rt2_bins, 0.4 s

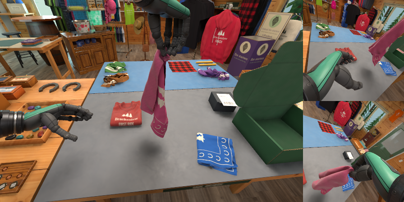R 495 -85 415, 10 -15 -98, 57 -80 17, 0, tips 14 38 125, 18 51 126, 3 47 125, -13 47 122, -28 49 109. L 435 186 203, -15 -81 -57, -98 18 0, 80, tips 15 1 124, 21 -95 126, 4 -94 125, -12 -95 121, -28 -96 107. Base. Head -6 31. Camera 141 -9 518, 78 -8 -62, -10 -100 1

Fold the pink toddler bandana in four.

0 128 128 128 128 128 128 255 128 128 128 128 128 128 128 128 128 128 128 128 128 128 128 134 109 117 122 129 135 74 128 122 128 128 131 128 128 132 128 128 132 128 128 131 130 128 128 128 128 128
